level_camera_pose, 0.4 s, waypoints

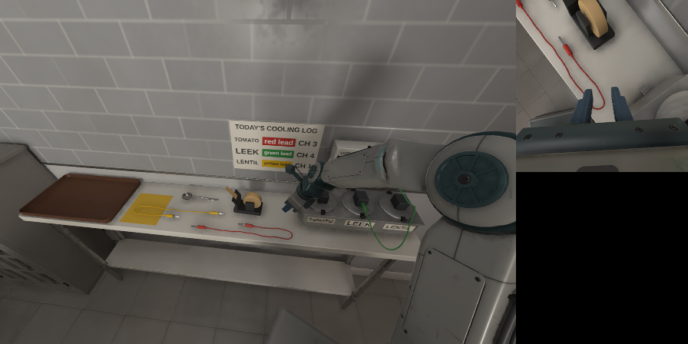R 113 571 461, -32 91 26, 63 1 78, 27. Camera 1538, 0 66 75, 100 0 0
R528643365468591526563501578027

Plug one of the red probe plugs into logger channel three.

R492661367458591507518501598027
